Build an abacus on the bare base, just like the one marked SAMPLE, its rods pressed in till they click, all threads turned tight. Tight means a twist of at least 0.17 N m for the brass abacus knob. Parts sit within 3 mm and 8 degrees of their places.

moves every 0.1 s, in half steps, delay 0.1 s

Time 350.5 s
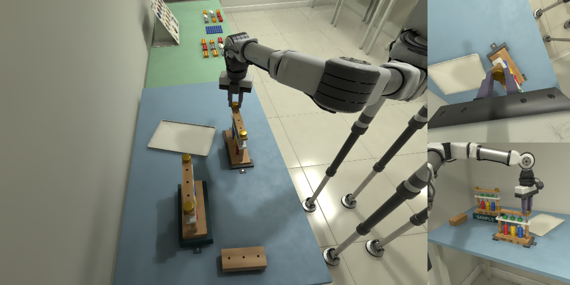C548 R515639417500600500594501465024e558564339

R497500499499616503500
R499500498501616502500
R499500498501616502500
R500500500501616502500
R500500500501616502500
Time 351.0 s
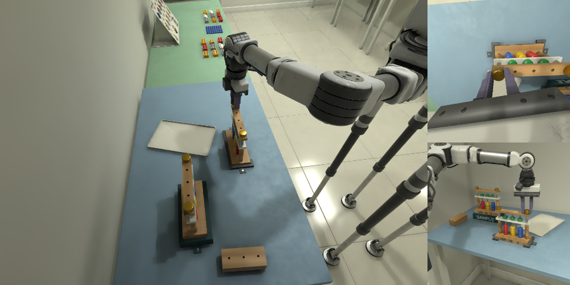C548 R515639417500600500518500402024e556570337

R499500498501616502500
R499500498501616502500
R501500497499616503500
R501500497499618503500
R499500498499616503500
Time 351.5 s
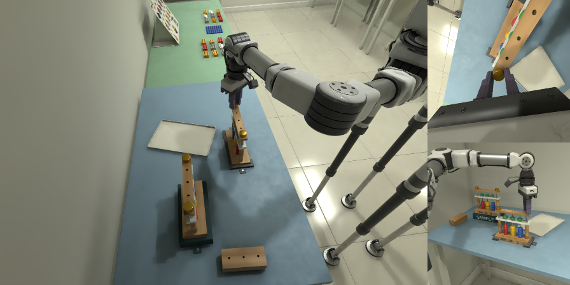C548 R515639417499600500424500435024e556575336

R499500498498616501500
R499500498498616501500
R501500497499616503500
R501500497499616503500
R499500498499616503500
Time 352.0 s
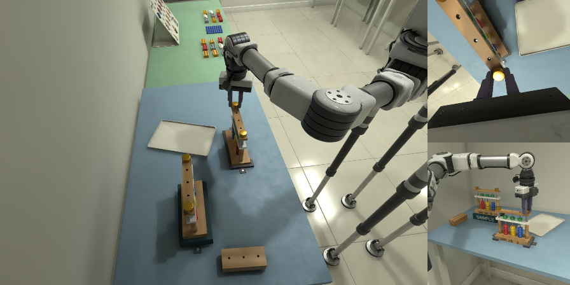C548 R515639417500600500405499533024e555580336

R499500498501616502500
R500500500501616502500
R500500500499616503500
R500500500499616503500
R499500498501618502500
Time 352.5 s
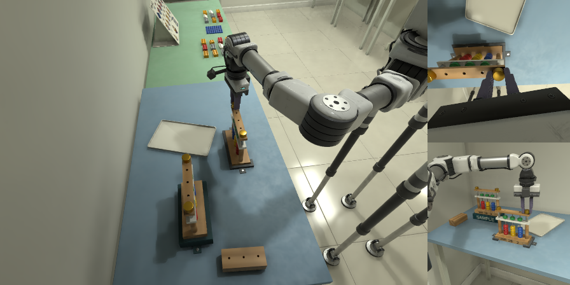C548 R514639417500600500480500598024e555583336

R501498497501618502500
R500500500499616503500
R500500500499608503510
R500500500498570501507
R499498498500528500500
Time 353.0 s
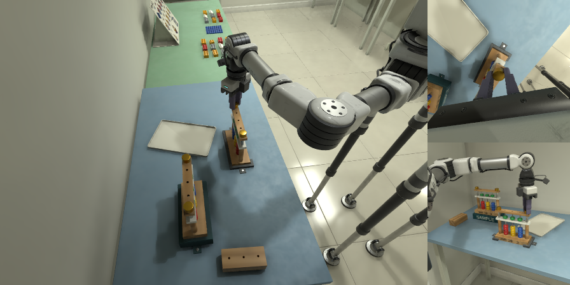C548 R515640417500600500572500570024e554586336

hold
hold
hold
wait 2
R500500500500454500500e500500500
R500500500500408500500
